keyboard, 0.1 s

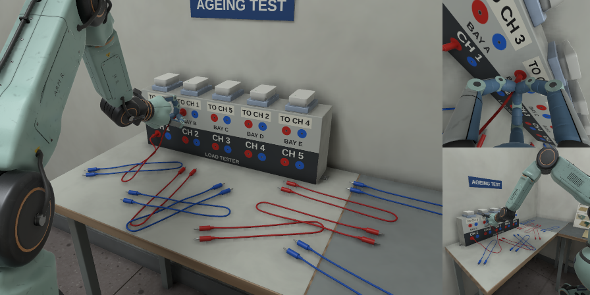R -147 397 1075, 46 38 80, 85 -46 -27, 1, tips 0 -9 133, 5 3 131, -8 7 133. Base. Camera 546, -1 43 90, 100 3 0

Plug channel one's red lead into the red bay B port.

> w2 i1 z8
